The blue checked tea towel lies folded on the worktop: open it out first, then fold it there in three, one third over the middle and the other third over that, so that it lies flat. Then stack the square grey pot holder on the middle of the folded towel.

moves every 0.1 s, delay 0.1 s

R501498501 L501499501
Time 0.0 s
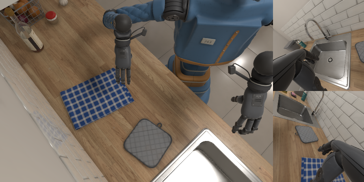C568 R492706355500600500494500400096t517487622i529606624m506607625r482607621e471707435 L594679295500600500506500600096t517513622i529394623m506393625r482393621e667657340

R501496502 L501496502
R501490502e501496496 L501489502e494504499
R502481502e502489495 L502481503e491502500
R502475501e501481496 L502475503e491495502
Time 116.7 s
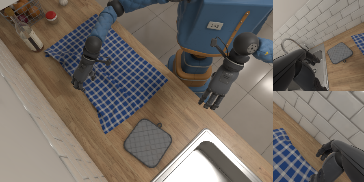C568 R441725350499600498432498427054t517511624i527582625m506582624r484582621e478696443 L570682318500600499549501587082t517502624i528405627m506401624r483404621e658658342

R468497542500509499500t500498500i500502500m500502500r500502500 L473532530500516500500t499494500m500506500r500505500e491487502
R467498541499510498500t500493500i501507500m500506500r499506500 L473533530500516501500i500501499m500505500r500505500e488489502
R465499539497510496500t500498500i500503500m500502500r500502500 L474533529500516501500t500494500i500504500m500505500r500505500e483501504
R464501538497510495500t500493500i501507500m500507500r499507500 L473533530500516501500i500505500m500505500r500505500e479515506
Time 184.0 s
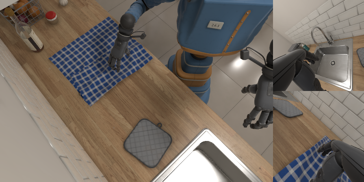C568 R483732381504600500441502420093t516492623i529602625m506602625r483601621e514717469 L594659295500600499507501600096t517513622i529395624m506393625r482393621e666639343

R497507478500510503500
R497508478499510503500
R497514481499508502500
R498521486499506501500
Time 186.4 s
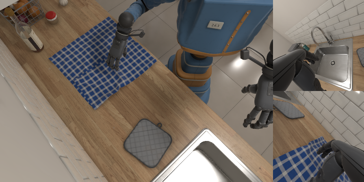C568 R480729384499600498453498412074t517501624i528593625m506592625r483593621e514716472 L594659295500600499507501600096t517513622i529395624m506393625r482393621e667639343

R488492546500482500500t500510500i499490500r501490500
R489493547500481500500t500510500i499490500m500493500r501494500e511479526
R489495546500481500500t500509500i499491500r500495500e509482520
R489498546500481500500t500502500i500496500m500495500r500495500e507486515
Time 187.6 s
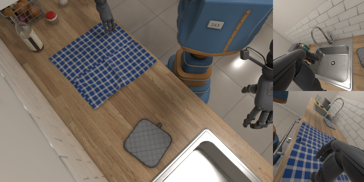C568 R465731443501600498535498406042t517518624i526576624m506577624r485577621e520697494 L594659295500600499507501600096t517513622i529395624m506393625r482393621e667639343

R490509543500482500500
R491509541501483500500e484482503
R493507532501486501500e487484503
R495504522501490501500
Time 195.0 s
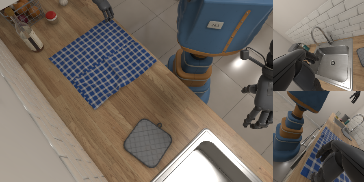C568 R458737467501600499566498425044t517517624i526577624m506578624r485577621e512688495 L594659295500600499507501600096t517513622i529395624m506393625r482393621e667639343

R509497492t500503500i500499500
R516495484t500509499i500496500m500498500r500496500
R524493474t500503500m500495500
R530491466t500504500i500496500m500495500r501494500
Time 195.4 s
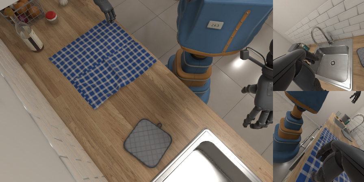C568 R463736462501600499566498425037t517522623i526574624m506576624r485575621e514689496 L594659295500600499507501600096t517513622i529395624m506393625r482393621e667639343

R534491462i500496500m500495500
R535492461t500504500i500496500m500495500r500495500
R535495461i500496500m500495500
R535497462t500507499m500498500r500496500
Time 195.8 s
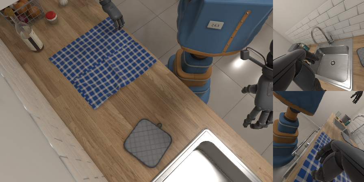C568 R477733445501600499566499425028t517525624i526569624m506570625r485569621e522693497 L594659295500600499507501600096t517513622i529395624m506393625r482393621e666639343

R536500462t501519494i499490497m500495498
R536503462t500502500i500497500m500496500r500497500
R536504462t500502500i500498500m500498500
R535505463t501509497i500494499m500496499r500498500
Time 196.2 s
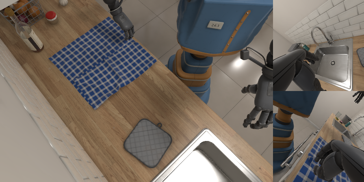C568 R492734428501600499566499425013t517535622i525563624m506565624r486565621e526699495 L594659295500600499507501600096t517513622i529395624m506393625r482393621e666639343

R530508469t499497502i500499501m500498501
R524511478t500503500i500498500m500498500
R514516491t499492503i500503501m500500501
R504519503
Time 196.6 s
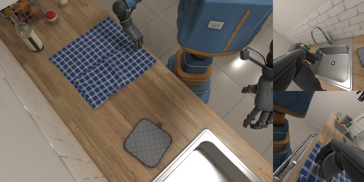C568 R504738415501600499566498425008t517537622i525561624m506562624r486563621e528704491 L594659295500600499507501600096t517513622i529395624m506393625r482393621e666639343

R495514514
R489506521
R486500525t500499500
R486499526
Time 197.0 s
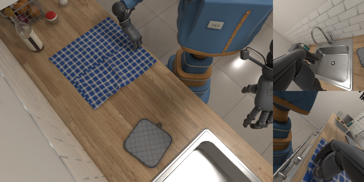C568 R501744422502600499566498425015t517532624i525563624m506563625r486563621e532704492 L594659295500600499507501600096t517513622i529395624m506393625r482393621e666639343

R486499526
R486498525
R486497524
R484496524t500497500i500503500m500503500r500502500
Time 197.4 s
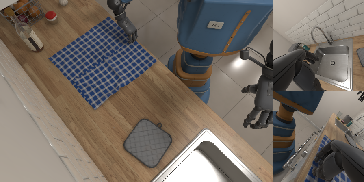C568 R494744432502600498566498425015t517531624i525563624m506563625r486563621e533700496 L594659295500600499507501600096t517513622i529395624m506393625r482393621e666639343

R478490526t500495500i500505500m500505500r500504500
R472484529t500498500i500502500m500502500r500502500
R467483531t500494500i501506500m500506500r499506500
R464485534t500498500i500502500m500502500r500502500
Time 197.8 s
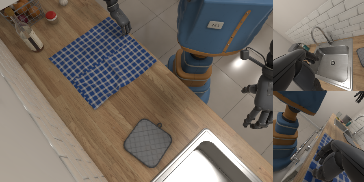C568 R483739444502600498566498425022t517528624i525566624m506566625r486566621e529695498 L594659295500600499507501600096t517513622i529395624m506393625r482393621e666639343

R464492536t500493500i501507500m500507500r499507500
R465498537t500498500i500502500m500502500r500502500
R467502536t500493500i501506500m500506500r499506500
R470504534t500498500i500501500m500501500r500501500
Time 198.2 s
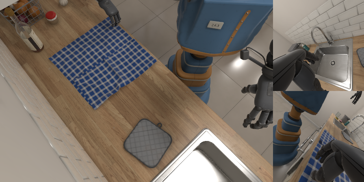C568 R467737459502600498566497425033t516522624i526572624m506572625r485572621e520689498 L594659295500600499507501600096t517513622i529395624m506393625r482393621e666639343

R477503526t500495500i500504500m500505500r500504500
R485502518m500503500
R493501509
hold
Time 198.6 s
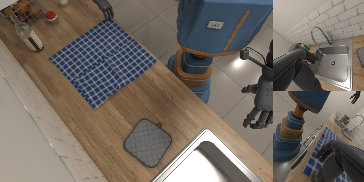C568 R458738469502600498566497425043t516517624i526576624m506577625r485576621e512686496 L594659295500600499507501600096t517513622i529395624m506393625r482393621e667639343

R501499501
hold
hold
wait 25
R501505501499500500500
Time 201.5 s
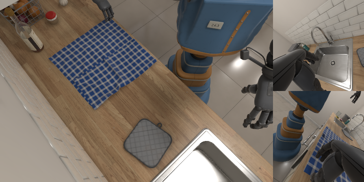C568 R458739469501600499566498425043t516517624i526577624m506577625r485577621e511686496 L594659295500600499507501600096t517513622i529395624m506393625r482393621e667639343

R501512501499500499500
R501513501499500499500
R501511501499500499500
R501510501
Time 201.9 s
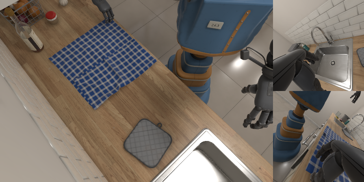C568 R458743469503600497566496425043t516517624i526577624m506577625r485577621e511688495 L594659295500600499507501600096t517513622i529395624m506393625r482393621e667639343

R501507501
R501503501
hold
hold
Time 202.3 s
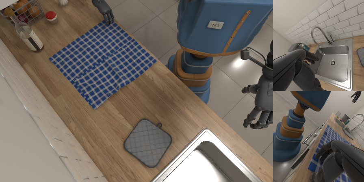C568 R458746469503600497566496425043t516517624i526577624m506577625r485577621e510689494 L594659295500600499507501600096t517513622i529395624m506393625r482393621e667639343

Rt500502500m500499500r500498500
Rt501508499i500497500m500498499
Rt501516497i499492499m500495499
Rt502524495i499488498m500494499
Ri499490498m500494499
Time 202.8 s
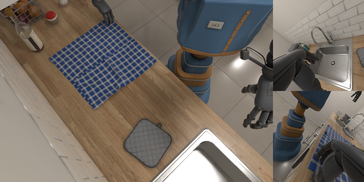C568 R457746470502600498566497425035t517522623i526573624m506575624r485575621e510689494 L594659295500600499507501600096t517513622i529395624m506393625r482393621e666639343

R502500501t499487503i500505502m500502501
Rt499481504i501510502
Rt499484503i501512502m500505502
Rt499491501i500504500m500499500r500496499
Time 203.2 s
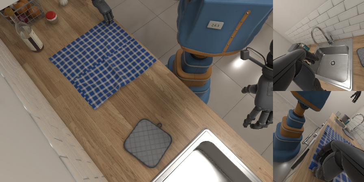C568 R458746469503600497566496425027t518529622i526571625m506573624r485575621e510689494 L594659295500600499507501600096t517513622i529395624m506393625r482393621e666639343

Ri500497500m500497500
Rt499499501i499495500m500494500r500495500
Ri499495500
Rm500499500r500495500
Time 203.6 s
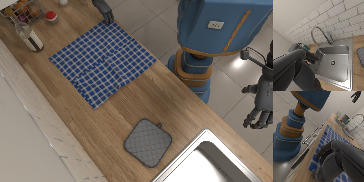C568 R458746469503600497566496425029t517526622i526573625m506571625r485571621e510689494 L594659295500600499507501600096t517513622i529395624m506393625r482393621e666639343

Rt500509498i499493498m500496498r500495500
Rt501517495i499488497m500494498r500495500
Rt501516496i499491498
Rt501507499r500497500
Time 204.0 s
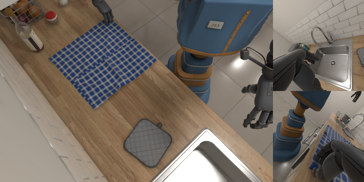C568 R458746470503600497566496425014t517534621i525564623m506566624r486565621e510689494 L594659295500600499507501600096t517513622i529395624m506393625r482393621e666639343

Rt500502500i500498500m500497500r500497500
Ri500498500r500497500
Rt500503499i500496500m500497500r500497500
Rt501510496i499493498m500495499r500497500
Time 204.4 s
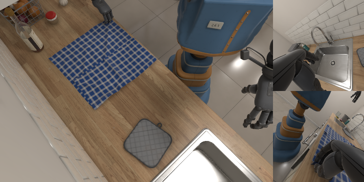C568 R458746469503600497566496425002t518542620i525560623m506561623r486561621e510689494 L594659295500600499507501600096t517513622i529395624m506393625r482393621e666639343

Rt502514495i499491497m500494499
Rt504524487i499484493m500491496r500498500
Rt504526486i499482493m500491497r500498500
Ri498481492m500491496r500498500
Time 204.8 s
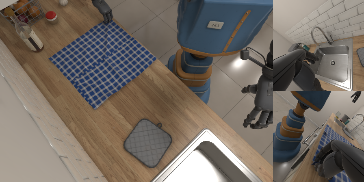C568 R458746469503600497566495425000t517545619i525558623m506558623r486558621e510689494 L594659295500600499507501600096t517513622i529395624m506393625r482393621e666639343

Rt505525486m500490496r500498500
Rt506526485i498480492r500497500
Rm500489496
Rt506526485i498480491r500498500
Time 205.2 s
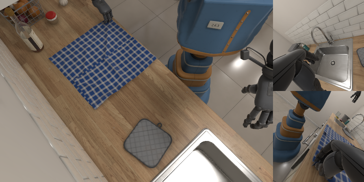C568 R458746469503600497566495425000t516546619i524557623m506557623r487555621e510689494 L594659295500600499507501600096t517513622i529395624m506393625r482393621e666639343

Rt506527484i498479490m500488495r500498500
hold
hold
hold
Rt506528484
hold
hold
Rm500488495r500499500
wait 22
R501491500
R503481498
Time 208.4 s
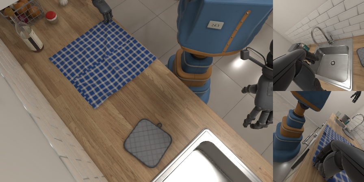C568 R458746469503600497566496425000t515547620i524557624m506557624r487552621e510689494 L594659295500600499507501600096t517513622i529395624m506393625r482393621e666639343

R509472491i498479490m500487494
R516468484500500501500
R521465478501500501500
R524464473501500501500t507528483
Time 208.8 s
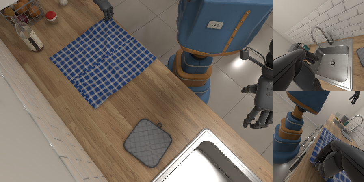C568 R461736465502600497566496425000t515547620i524556624m506557624r487552621e514686497 L594659295500600499507501600096t517513622i529395624m506393625r482393621e667639343

R526466470
R528469469
R531475467
R533479465
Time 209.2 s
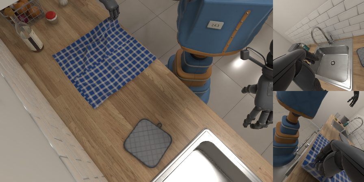C568 R472721452501600499566499425000t515547620i524556624m506557624r487552621e519685500 L594659295500600499507501600096t517513622i529395624m506393625r482393621e666639343

R534484464e505512496
R535488464e503521491
R535494464e501519491
R536499463e499514492
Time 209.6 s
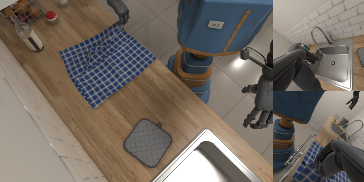C568 R486715437501600499566499425000t515547620i524556624m506557624r487552621e521689499 L594659295500600499507501600096t517513622i529395624m506393625r482393621e666639343

R536505463
R535510464499500499500
R533515466499498495500
R531517467499497491500
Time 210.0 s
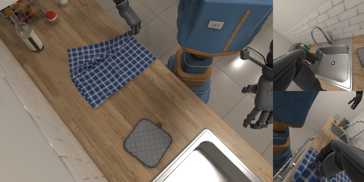C568 R501717420502600499566498425000t515547620i524556624m506557624r487552621e521695495 L594659295500600499507501600096t517513622i529395624m506393625r482393621e666639343

R526519472499497491500
R522520477499498494500r500499500
R520521481499499497500
R519522483
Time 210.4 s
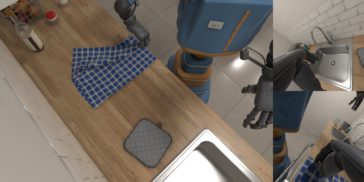C568 R513726408513599499568491428000t515547620i524556624m506557624r487552621e517701489 L594659295500600499507501600096t517513622i529395624m506393625r482393621e666639343

R517523484500500500500
R516523485500500501500
R513519487500500502500
R511514491500501502500
